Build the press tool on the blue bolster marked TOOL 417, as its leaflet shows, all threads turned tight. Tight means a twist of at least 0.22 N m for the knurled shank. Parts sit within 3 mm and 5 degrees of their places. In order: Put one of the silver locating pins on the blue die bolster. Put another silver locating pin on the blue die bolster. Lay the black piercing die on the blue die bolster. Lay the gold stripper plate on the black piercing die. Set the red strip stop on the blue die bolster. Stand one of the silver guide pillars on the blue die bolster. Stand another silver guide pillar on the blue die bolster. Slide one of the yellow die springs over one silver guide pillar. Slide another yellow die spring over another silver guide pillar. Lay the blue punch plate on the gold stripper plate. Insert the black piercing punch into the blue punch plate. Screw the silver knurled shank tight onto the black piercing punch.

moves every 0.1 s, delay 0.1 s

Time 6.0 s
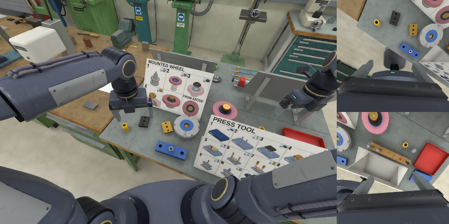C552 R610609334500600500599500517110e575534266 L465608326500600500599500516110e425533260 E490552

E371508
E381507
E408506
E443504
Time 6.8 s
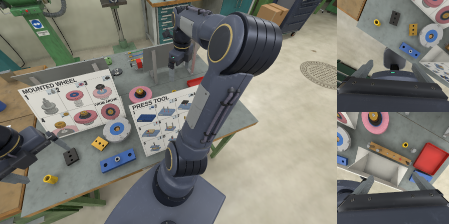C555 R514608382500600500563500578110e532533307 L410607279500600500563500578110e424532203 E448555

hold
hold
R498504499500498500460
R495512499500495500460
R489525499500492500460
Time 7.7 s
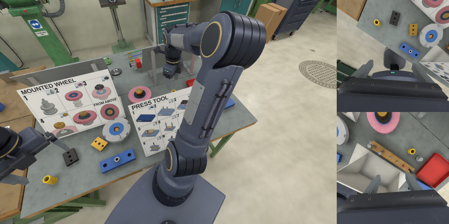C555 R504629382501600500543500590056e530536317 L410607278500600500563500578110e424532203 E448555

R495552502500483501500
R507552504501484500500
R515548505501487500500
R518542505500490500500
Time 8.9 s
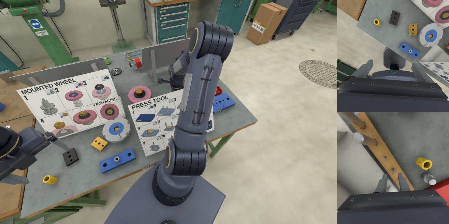C555 R512666386500600500511500599030e528548337 L410607278500600500563500578110e424532203 E448555

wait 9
R498501499
R496505500
R497511500
R498516500
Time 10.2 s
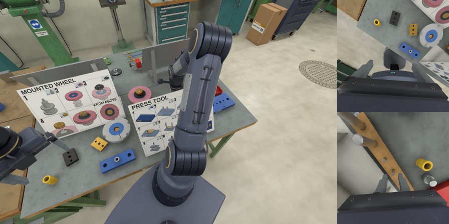C555 R511667387500600500511500599030e527549338 L410607278500600500563500578110e424532203 E448555

R499517499
R500516499
R500511499
R500506499
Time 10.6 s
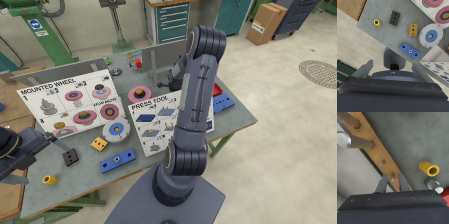C555 R510675387500600500511500599030e526553343 L410607278500600500563500578110e424532203 E448555

R500502498
R501500498500499500500
hold
R500499499500500500470
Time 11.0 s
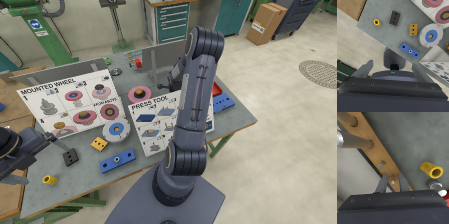C555 R510677387500600500510500599030e526554344 L410607278500600500563500578110e424532203 E448555

hold
hold
hold
hold
hold
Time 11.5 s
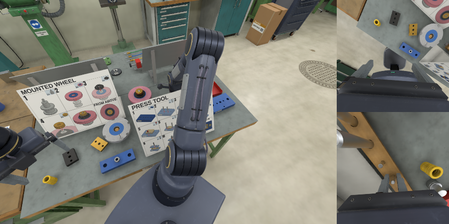C555 R510677387500600500510500599014e526554344 L410607278500600500563500578110e424532203 E448555

hold
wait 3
R500494499
R500488499
R500481498
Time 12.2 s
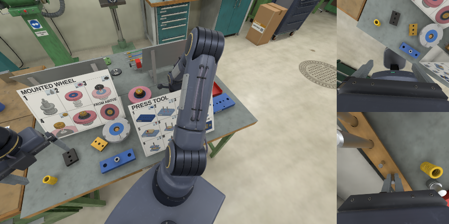C555 R510676387500600500510500599009e526554344 L410607278500600500563500578110e424532203 E448555

R501476499
R504470502
R510466506
R522466512
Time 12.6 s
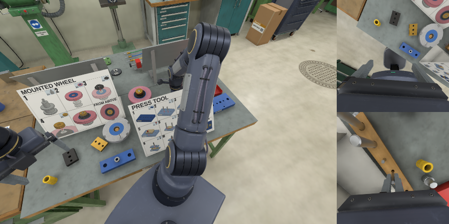C555 R512664388500600500510500599009e528547336 L410607278500600500563500578110e424532203 E448555

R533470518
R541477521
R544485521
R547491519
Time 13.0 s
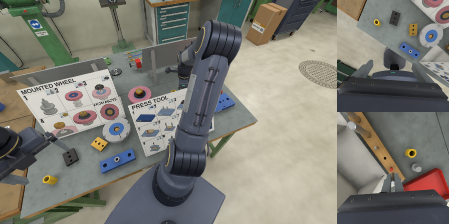C555 R524654395500600500510500599009e532546334 L410607278500600500563500578110e424532203 E448555

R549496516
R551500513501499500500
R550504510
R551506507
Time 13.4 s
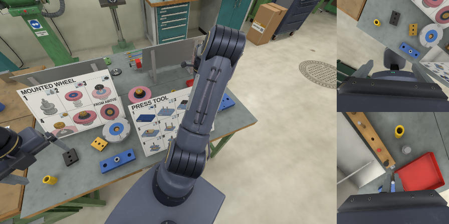C555 R547652403499600500509500600009e539552338 L410607278500600500563500578110e424532203 E448555

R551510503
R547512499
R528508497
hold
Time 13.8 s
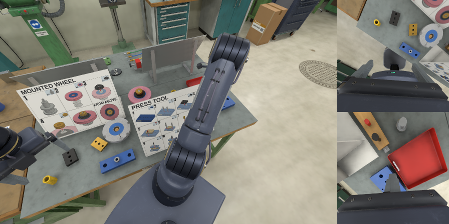C555 R566656404499600500509500600000e544557340 L410607278500600500563500578110e424532203 E448555

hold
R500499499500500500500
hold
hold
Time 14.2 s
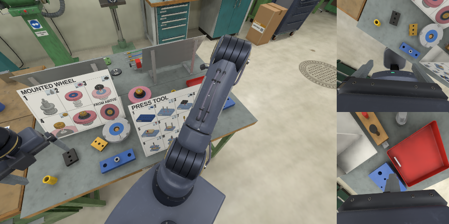C555 R569657404499600500509500600000e545558341 L410607278500600500562500578110e424532203 E448555

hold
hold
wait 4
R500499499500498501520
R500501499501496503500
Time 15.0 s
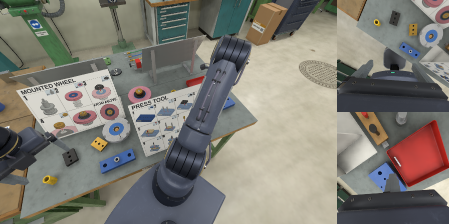C555 R569657404499600500508500600000e546558341 L410607278500600500563500578110e424532203 E448555

R499505501501494506500
R499509504500491508500
R499512506500488510500
R498514506500487511500
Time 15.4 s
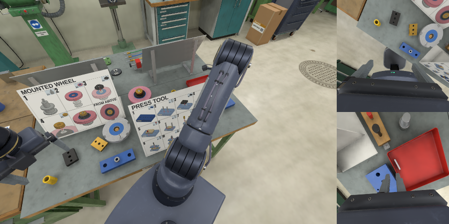C555 R568661406488599499495500600020e550564343 L410607278500600500563500578110e424532203 E448555

R497516506499487511500
R497516507498486511500
R497515507498487511500
R497514506498488510500
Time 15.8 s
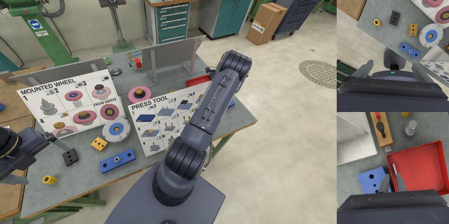C555 R567667409474596493477500597020e555574347 L410607278500600500563500578110e424532203 E448555

R497511504498490508500
R497508503498492506500
R498505501499494505500
R499503500499496503500
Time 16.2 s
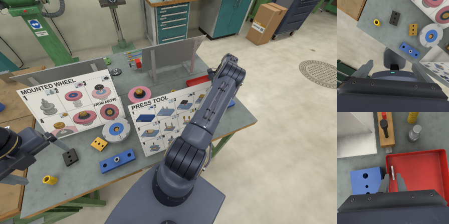C555 R566672411464592486463500593020e558590352 L410607278500600500563500578110e424532203 E448555

R500501499499498502500
R499500499500499501500
hold
R500499499500499500500
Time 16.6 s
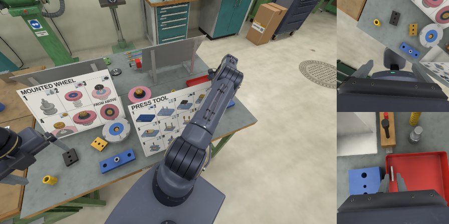C555 R565673411463591484461500592020e558592353 L410607278500600500563500578110e424532203 E448555

hold
hold
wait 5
R501501500
R501503500
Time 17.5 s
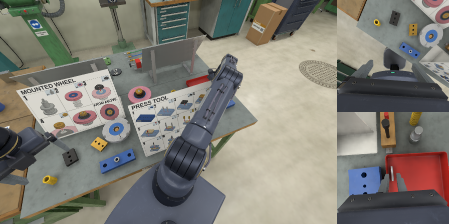C555 R566673412463591484460500592020e558593353 L410607278500600500563500578110e424532203 E448555

R500504499
R500503499
R500504499
R501504499
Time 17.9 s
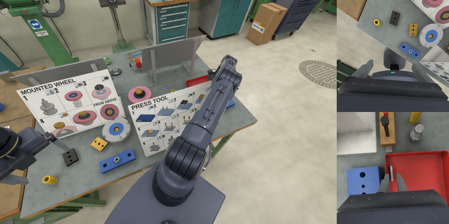C555 R566675412463591484460500592020e558595354 L410607278500600500563500578110e424532203 E448555

R500505498
R500505498
R500505498
R500505499
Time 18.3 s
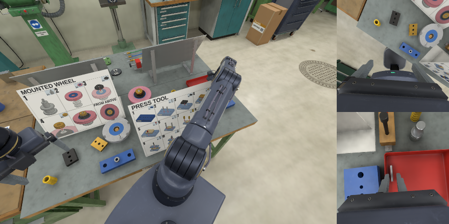C555 R566677412463591484460500592020e558596354 L410607278500600500563500578110e424532203 E448555

R500505499
R500504499
R500503499
R500504499
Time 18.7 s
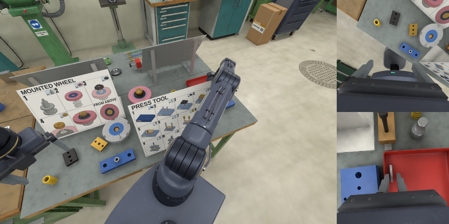C555 R566680412463591484460500592020e558598354 L410607278500600500563500578110e424532203 E448555

R500503500
R500502501
hold
hold
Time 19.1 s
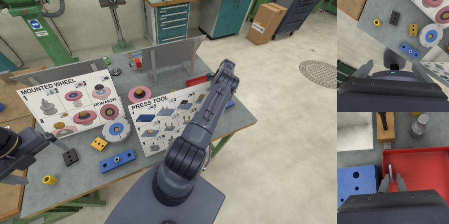C555 R566682413463591484460500592020e558600355 L410607278500600500563500578110e424532203 E448555

hold
hold
R500499498500500500480
hold
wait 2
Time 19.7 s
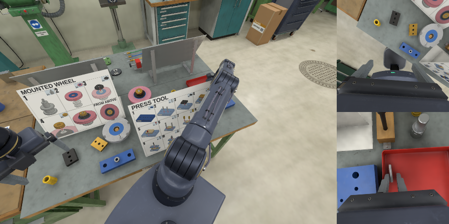C555 R566682412463591484460500592020e558600355 L410607278500600500563500578110e424532203 E448555

hold
hold
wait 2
R500493499
R500487499
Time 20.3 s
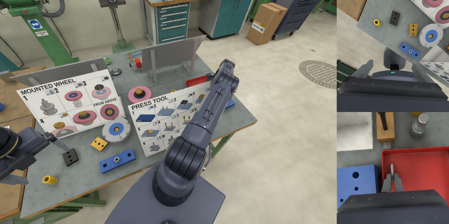C555 R566682412463591484460500592009e558600355 L410607278500600500563500578110e424532203 E448555

R500479499
R501474498501499500500
R510472498503499495500
R520472498506499490500
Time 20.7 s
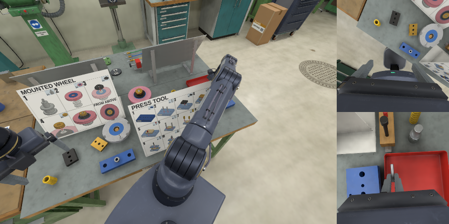C555 R566673412464592485460500591009e558594354 L410607278500600500563500578110e424532203 E448555

R525473497508498487500
R527473496510498485500
R525477496511498485500
R524481495512497485500
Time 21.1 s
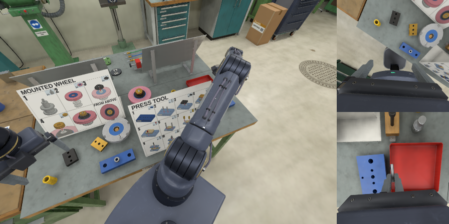C555 R577662412484599496457496590009e557578348 L410607278500600500563500578110e424532203 E448555

R520486495512497486500
R518489495512496486500
R516493495512495486500
R515496495512495486500
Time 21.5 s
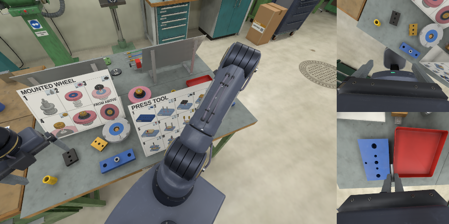C555 R586656410507599516450490586009e553561338 L410607278500600500563500578110e424532203 E448555

R514498496513495486500
R513499496513494487500
R511499497512493488500
R510499498512492488500
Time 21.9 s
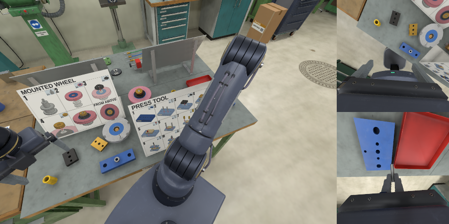C555 R591656409522592532441486580009e551555334 L410607278500600500563500578110e424532203 E448555

R509500498512492487500
R508500498512492488500
R506499499512491489500
R506498499512490489500
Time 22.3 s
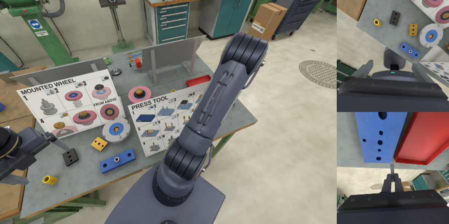C555 R595657409532580551429485569009e549553332 L410607278500600500563500578110e424532203 E448555

R504499500512489489500
R503499499512488489500e503505504
R502499499511488490500
R500500499511487491500
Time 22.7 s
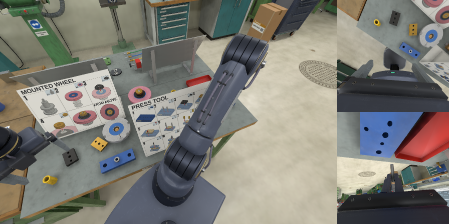C555 R597657409534564569417487553009e550554333 L410607278500600500563500578110e424532203 E448555

R500501497510486492500
R499502495509485493500
R497503494508485493500
R496506492508484494500
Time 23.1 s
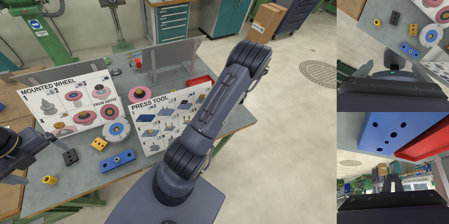C555 R596658408525550583406491533009e555558333 L410607278500600500563500578110e424532203 E448555

R496509489507483495500
R495511486505482495500
R495510486503484496500
R496511485501486498500
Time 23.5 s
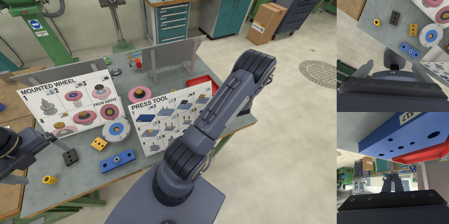C555 R594662403506541591400497508009e563565334 L410607278500600500563500578110e424532203 E448555

R497509487500489499500
R498506490500493499500
R498504494500496500500
R499502496500497500500
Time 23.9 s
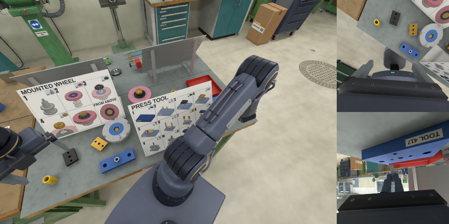C555 R593666399494541591400499494009e567569334 L410607278500600500563500578110e424532203 E448555

hold
hold
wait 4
R499500498
R499501498
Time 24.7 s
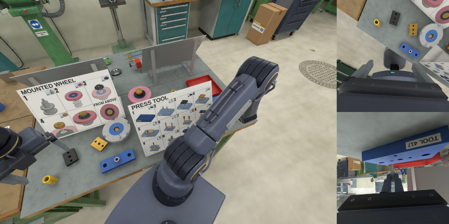C555 R593666398492541591400499492009e568570334 L410607278500600500563500578110e424532203 E448555

R499502498
R500503499e504503498
R500504499
R500505499
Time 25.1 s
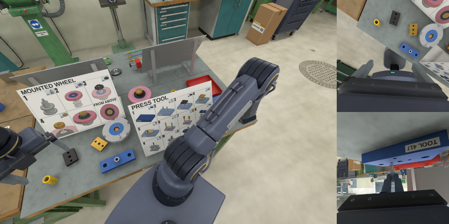C555 R592668398492541591400499492009e569572333 L410607278500600500563500578110e424532203 E448555

R499505499
R499505499
R499507499
R500505499
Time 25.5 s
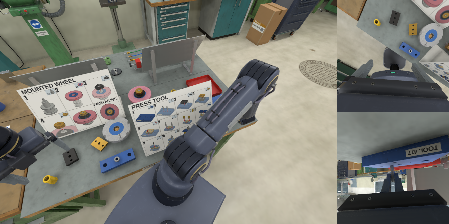C555 R592670398492541591400499492009e570573334 L410607278500600500562500578110e424532203 E448555

R500504499
R500504499
R500504499
R499504499
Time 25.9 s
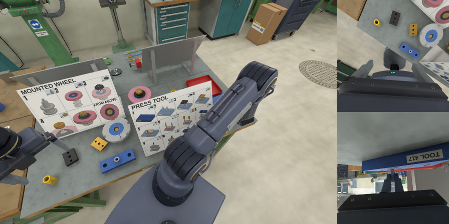C555 R592673398492541591400499492009e571575334 L410607278500600500563500578110e424532203 E448555

R499503498
hold
hold
R500501499499500500513
hold
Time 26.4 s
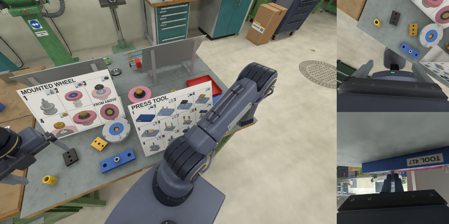C555 R592674398492541591400499492009e571576335 L410607278500600500563500578110e424532203 E448555

hold
hold
hold
hold
hold
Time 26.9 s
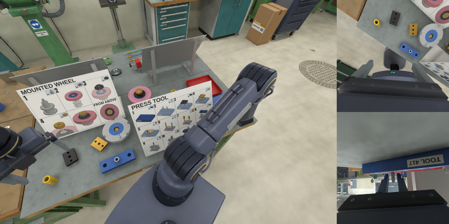C555 R592674398492542591400499492022e571576335 L410607278500600500563500578110e424532203 E448555

hold
R500494499
R500488499
R499482499
R499479499501501501500
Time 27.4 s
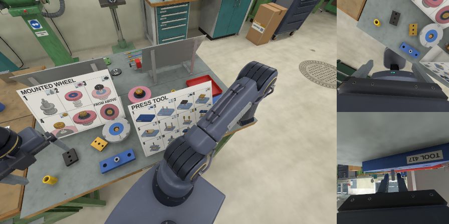C555 R592672398492542591400499492022e570575334 L410607278500600500563500578110e424532203 E448555

R501478501501506502500
R501481503501511503508
R499482505500514504500
R499482505498517505500
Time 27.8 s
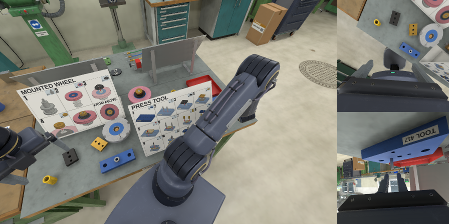C555 R592664399499541591400497500022e566567333 L410607278500600500563500578110e424532203 E448555

R498484503495517506500
R498487501493516506500
R498490501492515507500
R498493501491515508500
